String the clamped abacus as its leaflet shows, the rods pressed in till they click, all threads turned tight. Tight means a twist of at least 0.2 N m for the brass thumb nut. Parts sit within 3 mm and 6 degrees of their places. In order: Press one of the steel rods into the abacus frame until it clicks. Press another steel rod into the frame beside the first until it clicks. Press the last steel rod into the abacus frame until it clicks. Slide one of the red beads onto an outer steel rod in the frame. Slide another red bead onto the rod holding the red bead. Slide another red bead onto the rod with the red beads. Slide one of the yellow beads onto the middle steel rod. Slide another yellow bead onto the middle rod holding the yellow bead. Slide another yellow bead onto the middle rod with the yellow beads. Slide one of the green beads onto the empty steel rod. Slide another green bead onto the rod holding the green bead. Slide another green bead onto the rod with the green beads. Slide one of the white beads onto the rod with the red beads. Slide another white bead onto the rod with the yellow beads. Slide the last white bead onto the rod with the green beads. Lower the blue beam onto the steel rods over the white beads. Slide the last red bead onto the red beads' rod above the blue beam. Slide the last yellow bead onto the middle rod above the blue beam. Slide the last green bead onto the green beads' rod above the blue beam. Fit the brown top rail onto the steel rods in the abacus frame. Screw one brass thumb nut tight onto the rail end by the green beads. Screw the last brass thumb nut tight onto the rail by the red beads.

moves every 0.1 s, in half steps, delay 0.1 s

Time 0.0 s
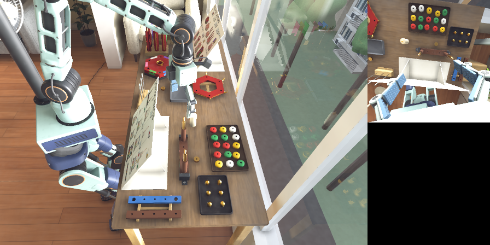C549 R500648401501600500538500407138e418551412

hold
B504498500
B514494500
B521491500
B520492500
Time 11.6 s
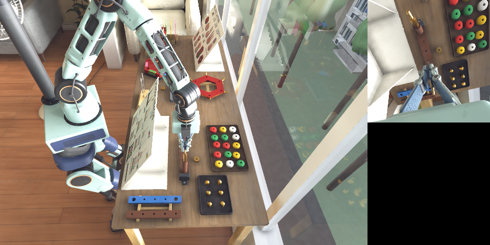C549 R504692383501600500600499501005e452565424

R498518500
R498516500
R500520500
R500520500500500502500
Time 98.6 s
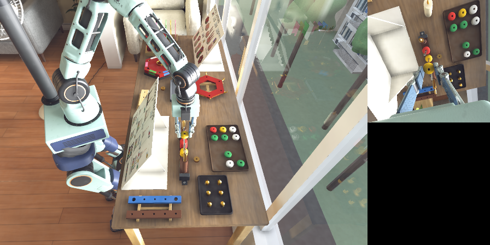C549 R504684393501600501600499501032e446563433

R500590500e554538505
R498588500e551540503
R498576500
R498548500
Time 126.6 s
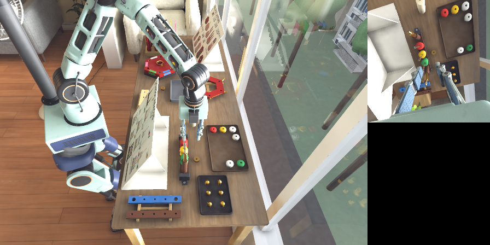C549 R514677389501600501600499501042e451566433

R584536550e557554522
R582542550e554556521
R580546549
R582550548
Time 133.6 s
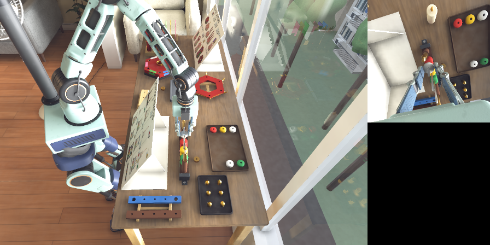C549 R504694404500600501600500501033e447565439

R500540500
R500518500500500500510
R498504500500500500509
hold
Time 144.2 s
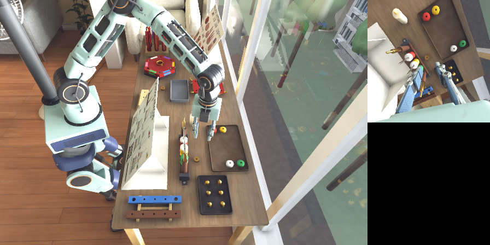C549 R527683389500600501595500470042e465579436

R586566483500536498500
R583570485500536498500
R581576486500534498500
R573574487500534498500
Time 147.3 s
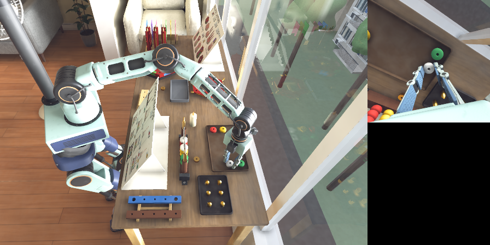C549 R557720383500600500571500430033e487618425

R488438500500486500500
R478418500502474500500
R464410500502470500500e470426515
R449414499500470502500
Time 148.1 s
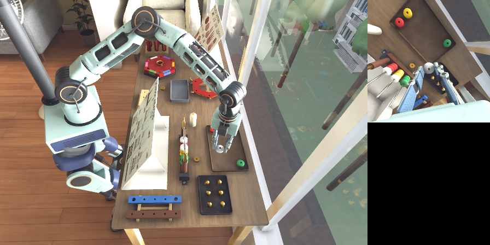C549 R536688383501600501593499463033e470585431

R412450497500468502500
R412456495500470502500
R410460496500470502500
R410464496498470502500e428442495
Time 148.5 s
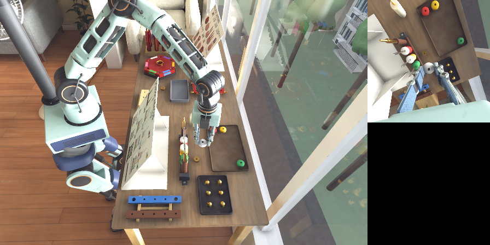C549 R519679383501600501599499484033e459572432

R429474498498476502500e442458496
R451484499500484502500e460472495
R473492499500492502500e479486496
R487496498
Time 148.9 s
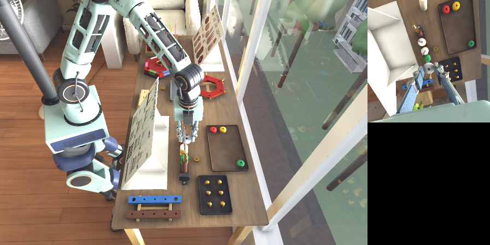C549 R504674383501600501600499500033e444561430

hold
hold
R500500500
R500500500500498500500
hold
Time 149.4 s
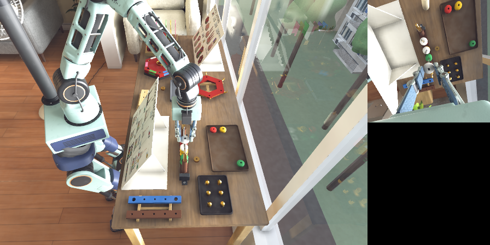C549 R504674383501600501600499500033e444561430

R500500500500500500500
hold
hold
R500512502
R500524502
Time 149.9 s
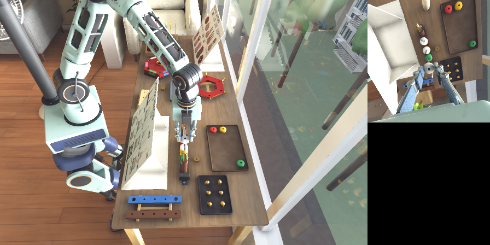C549 R504674383501600501600499501033e444561430

R500526500
R500522500
R500530500
R500542500
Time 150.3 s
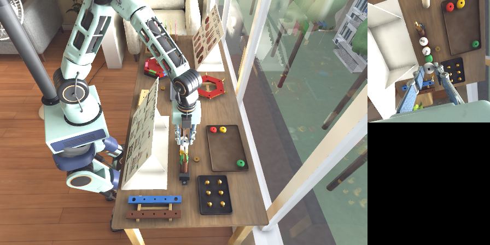C549 R504681383500600501600500501033e448563430

R500564500e535526504
R500580500e545534502
R500580500e544532496
R500564500e535526494
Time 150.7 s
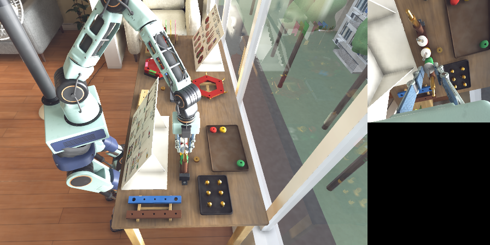C549 R504697383500600501600500501033e457570430

R500538502
R500518500500500500510
R498504500500500500509
hold
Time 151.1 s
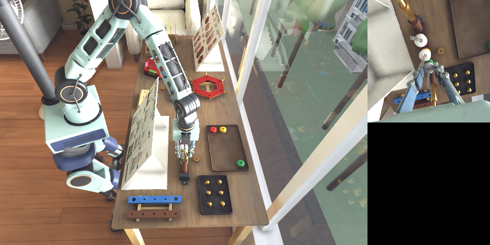C549 R504702383500600501600500501042e460572429

hold
hold
hold
R502482500
R502460500
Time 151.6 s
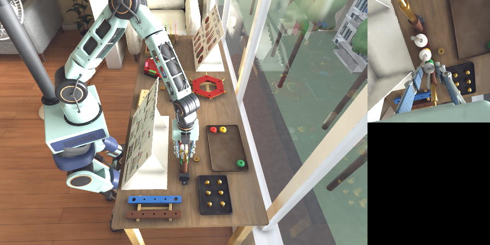C549 R504702383500600501600500501042e459572429

R500432500
R500408500e447462509
R500396500e443462508
R502396498e446466504
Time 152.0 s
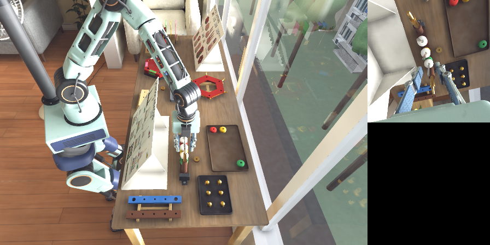C549 R504688383501600501600499501042e452566430

R501410484500508502500
R500432467500518502500
R499462447502526502500
R496482434503532504500
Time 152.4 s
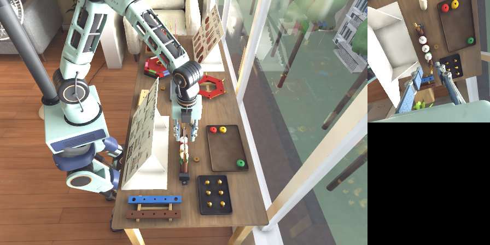C549 R504668378501600501600499492042e444561428

R493492426503536504500
R489496425503538504500e541522477
R483498426503536504500e537522477
R480500431500536502500e530518472
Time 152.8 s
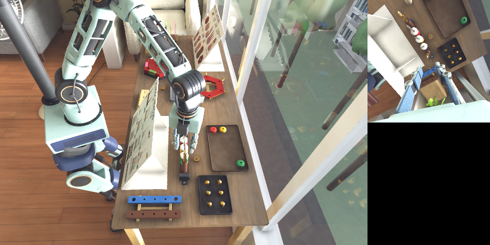C549 R501666362498600504594503465042e452565422

R470502432500536502500e523514470
R462506436502536502500e521514468
R457516443503536504500
R450522450501536504500
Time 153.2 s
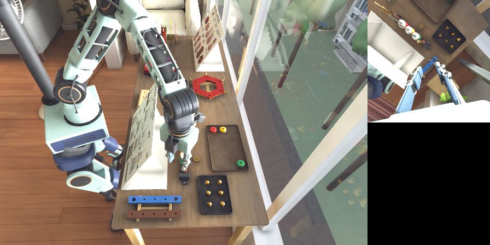C549 R495666349498600506583505444042e456567417

R449530462500534502500
R446540471500536502500
R449550479503536504500e521518482
R455558488503536504500e526524485
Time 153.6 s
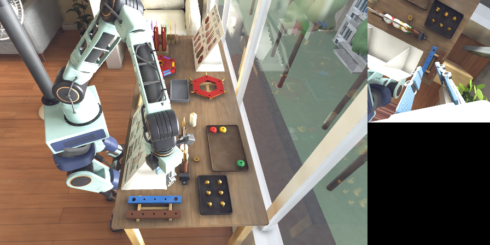C549 R483675340498600509561508421042e460571410

R464562494501534504500e526524485
R469566499501536504500e528528485
R478570502502536502500e530534485
R484572503502536502500
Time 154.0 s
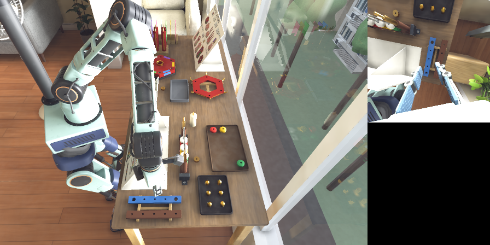C549 R476687339498599511540511409042e465576407

R491574506503536504500
R499572504501536504500
R503564504500532502500
R503554504500526502500e525536490
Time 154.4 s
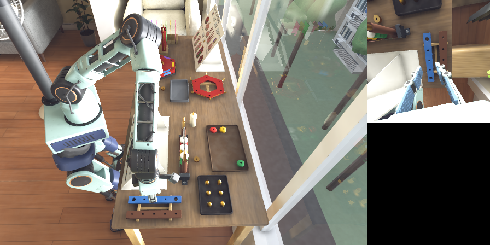C549 R474705339499599513510513401042e473586401

R502532502500516502500e517526495
R502516502500508500500e508512497
hold
R500500500
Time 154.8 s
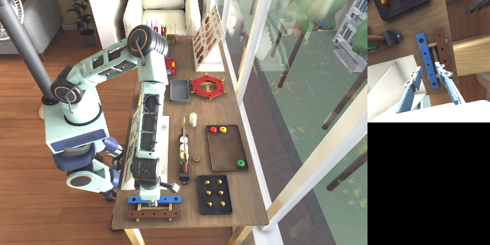C549 R474711340500599514499514401042e475590401

hold
hold
hold
R500512502
R501526506
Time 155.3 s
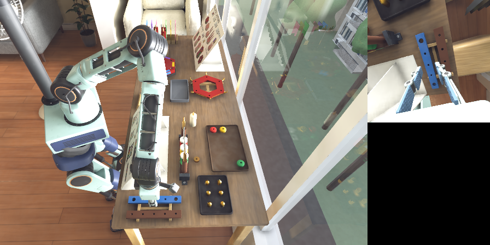C549 R474711340500599514499514401042e475590400

R499538506500498500500
R499540506
R501528504
R501512504
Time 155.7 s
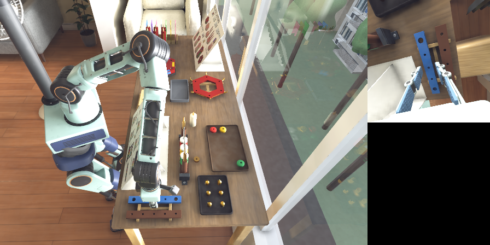C549 R475719341500599514500514401042e477594398

R500504500
hold
R500500500
R500500500500500500474
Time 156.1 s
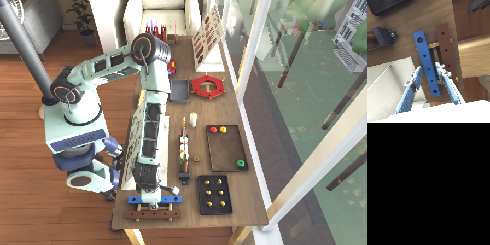C549 R475720341500599514500514401042e477594398

hold
R500500500
hold
hold
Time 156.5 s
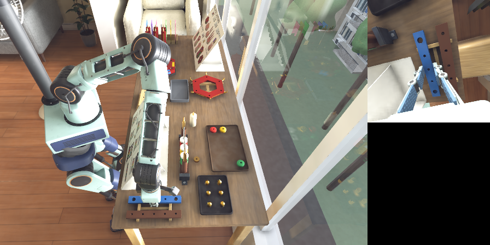C549 R475720341500599514500514401028e477594398

hold
hold
hold
R500482500
R502462500e493482516
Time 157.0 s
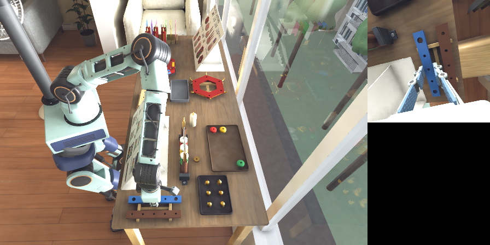C549 R475719341500599514500514401028e477593399

R509442496500492500500e488474522
R519432493500480498500e483468521
R527428489498472498500
R529432491498466498500
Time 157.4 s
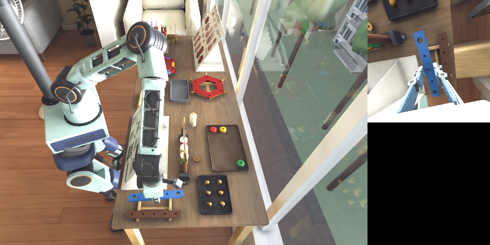C549 R477707340500599513510513401028e474588402

R531432492498464498500
R533428494500464498500
R534428498499464496500e478472516
R535428504497464496500
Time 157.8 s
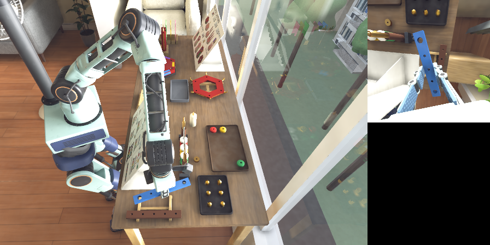C549 R484691339498599511537511408028e469581406

R537432514498464498500
R536432518498464498500
R534434529499464496500
R531438539499464496500e469470530
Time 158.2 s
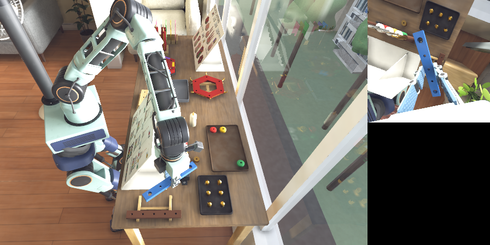C549 R493674343498600508564508423028e462572412

R528450552498466498500e470474538
R525458563498464498500e465472541
R519470570497464496500
R513482575499464496500
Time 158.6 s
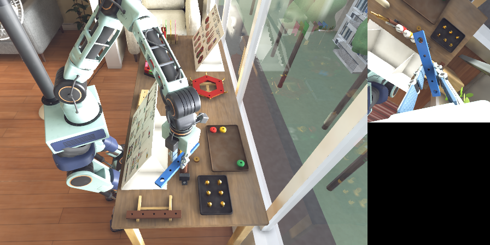C549 R498665354498600505580505441028e456568419

R508494580500464498500
R502504579498464498500
R498512578498464498500e457480530
R495516576500466498500e460484525
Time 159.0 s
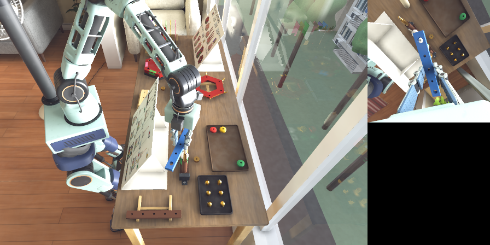C549 R499665373499600503595502468028e443560428

R493522576500466498500e459484520
R491524573500464498500e462484515
R489524565500468498500
R491520550498476498500
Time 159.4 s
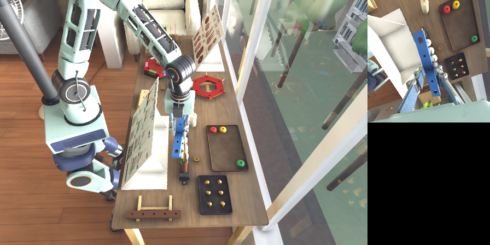C549 R497670389500600501600500494028e435557432

R493514532500484498500
R497506515500492500500
hold
hold
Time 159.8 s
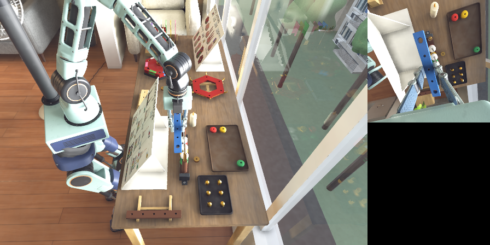C549 R496672393501600501600499501028e433556432

hold
R500500500
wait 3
R514502501
R529504503
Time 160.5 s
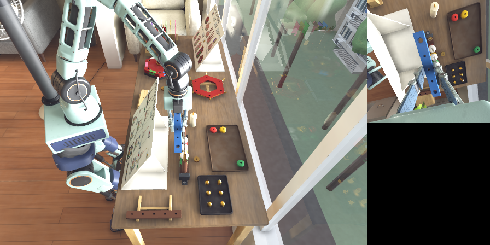C549 R497672393500600501600499501028e433556432

R535510504
R529518503
R516526501
R506528499
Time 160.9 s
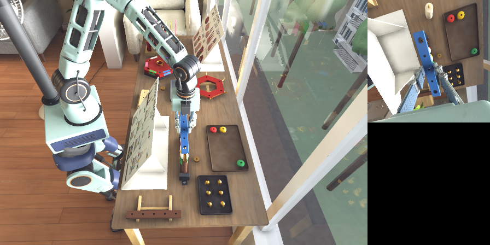C549 R504676394500600501600500501028e441560434

R500526498e516510507
R498524500
R500522502
R500522502
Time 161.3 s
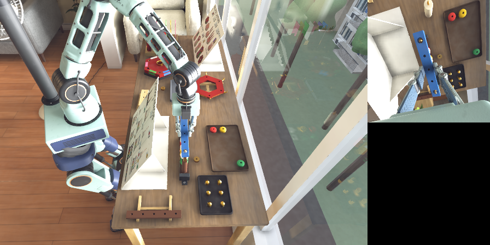C549 R504681394500600501600500501028e444562435

R500530500
R502540502
R500550502
R500548502
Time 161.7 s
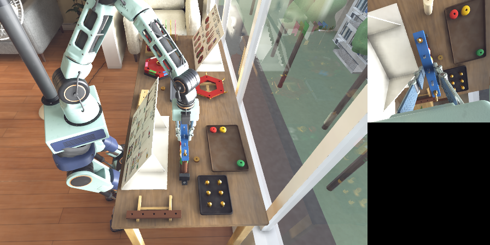C549 R504690394501600501600499501028e449565435

R500532502
R500516502
hold
hold
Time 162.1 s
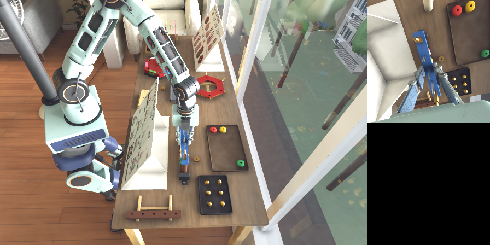C549 R504694394500600500600499501028e452567435

R500500500
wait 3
R500500500500500500516
hold
hold
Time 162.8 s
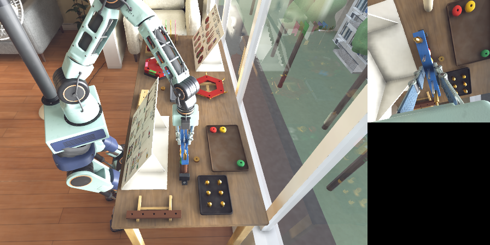C549 R504694394501600500600499501034e451567435

hold
hold
hold
R500484500
R500466502
